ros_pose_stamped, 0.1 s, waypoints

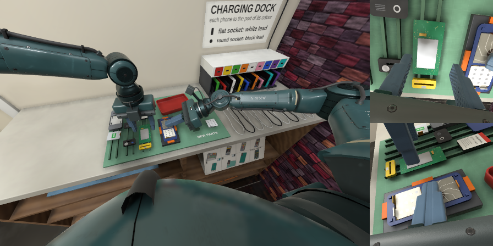R 432 -44 41, 12 89 -44, 99 -13 1, 0. L 423 47 58, -1 -1 -100, -12 -99 1, 54. Base. Head -15 47. Camera 106 -21 394, 65 -18 -74, -26 -97 0
right_pose: {position: {x: 0.4321, y: -0.0441, z: 0.0407}, orientation: {x: -0.638, y: -0.561, z: -0.399, w: 0.345}}
right_gripper: {position: 0.0000}
left_pose: {position: {x: 0.4225, y: 0.0465, z: 0.0582}, orientation: {x: 0.998, y: -0.061, z: -0.003, w: 0.006}}
left_gripper: {position: 0.0536}
base: {forward: 0.0000, left: 0.0000, turn_left: 0.000}
head: {pan: -0.263, tilt: 0.828}

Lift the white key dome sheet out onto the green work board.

right_pose: {position: {x: 0.4312, y: -0.0455, z: 0.0354}, orientation: {x: -0.633, y: -0.565, z: -0.397, w: 0.349}}
left_pose: {position: {x: 0.4180, y: 0.0392, z: 0.0614}, orientation: {x: 0.990, y: -0.141, z: -0.004, w: 0.005}}
left_gripper: {position: 0.0136}
base: {forward: -0.0002, left: -0.0004, turn_left: 0.000}
head: {pan: -0.252, tilt: 0.824}
